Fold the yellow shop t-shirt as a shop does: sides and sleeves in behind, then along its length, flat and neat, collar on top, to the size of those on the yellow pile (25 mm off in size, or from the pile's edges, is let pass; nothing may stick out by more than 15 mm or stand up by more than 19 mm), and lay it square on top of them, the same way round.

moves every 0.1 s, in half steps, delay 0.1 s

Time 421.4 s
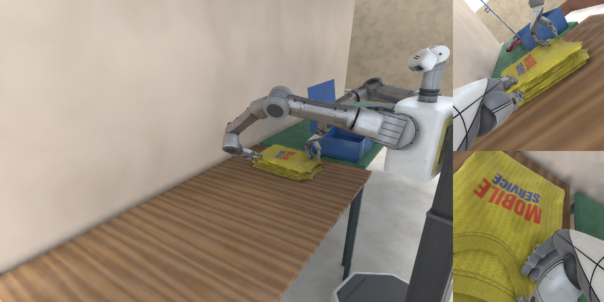C522 R626670648517596478441528576032t515526634i524574636m506575635r489576631e708574664 L528665601510599514442517421039t531395601i529345604m504334610r481343606e552562533

R499502494
R497502491
R495502491
R496502489i500502500
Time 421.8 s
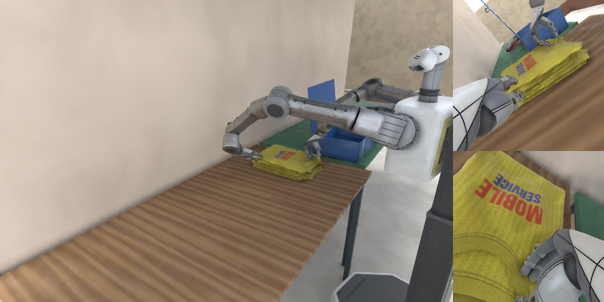C522 R625670647517596479441527576031t515526634i525574635m506574635r489576631e707575664 L528665601510599514442517421039t531395601i529345604m504334610r481343606e552562533

R496500489m500502501
R496500489
R496500489i501502500m501503501
R496500489
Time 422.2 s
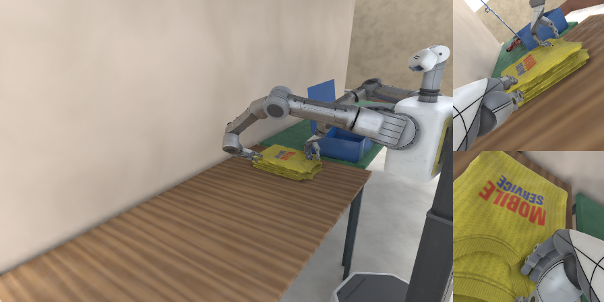C522 R624670646517596479441527576031t515526634i525575635m506574635r489576631e705575663 L528665601510599514442517421039t531395601i529345604m504334610r481343606e552562533

R495500491
R497500491i500501501
R497500493m500503501
R499500494
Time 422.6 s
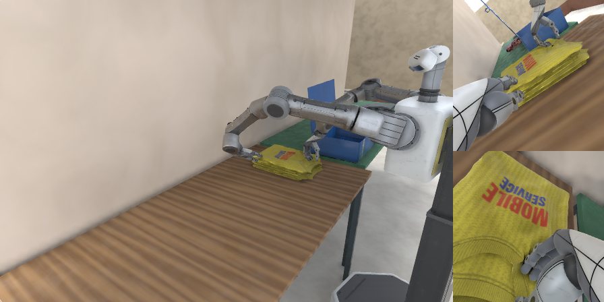C522 R623670645517596479441527576032t515526634i525576636m507574635r489576631e704575663 L528665601510599514442517421039t531395601i529345604m504334610r481343606e552562533

hold
Ri499500500
hold
R502500498i500499500
R502496498
R504490499
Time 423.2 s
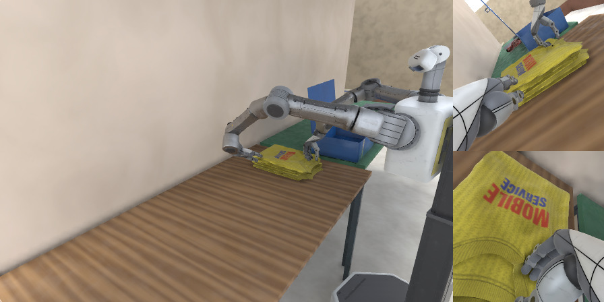C522 R623670644517596479441527576032t515526634i524576636m506575635r489576631e703575663 L528665601510599514442517421039t531395601i529345604m504334610r481343606e552562533

R504484499
R504478501
R506474503m500499500
R507474505m500498499
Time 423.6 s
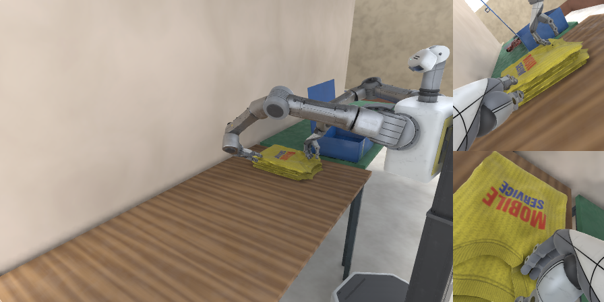C522 R623666644517596478441527576033t515526634i525575636m507577636r489576631e704573663 L528665601510599514442517421039t531395601i529345604m504334610r481343606e552562533

R511472510502498502500
R514468512504498503500
R518472515507496507500
R520480515509492509500
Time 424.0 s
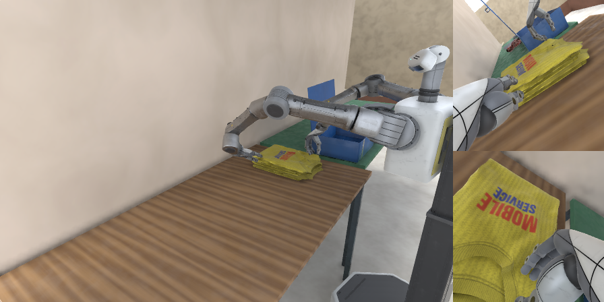C522 R625660647515597481440525576032t515526634i525575636m507575635r489576631e708570663 L528665601510599514442517421039t531395601i529345604m504334610r481343606e552562533

R520484515510492512500
R520486515512492512500
R520486515512492512500
R520488515512492512500
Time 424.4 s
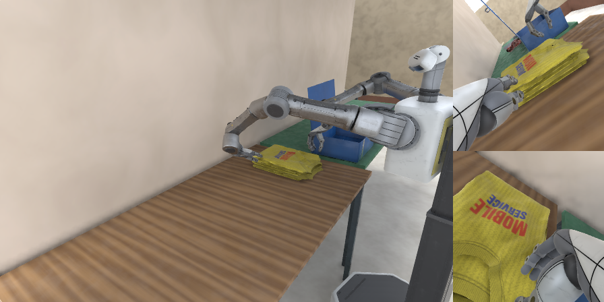C522 R628658650509599488434515574032t515526634i525575636m507575635r489576631e716567664 L528664601510599514442517421039t531395601i529345604m504334610r481343606e552562533

R520490515512492512500
R520492515512492512500
R520492515513492510500
R518494515513492510500
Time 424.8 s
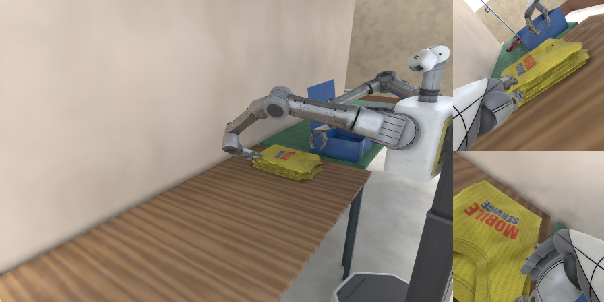C522 R632655655499600499429500570032t515526634i525575636m507575635r489576631e724566665 L528665601510599514442517421039t531395601i529345604m504334610r481343606e552562533

R518496515512492512500
R516498513510492512500
R515498510509494507500
R511498506505496505500
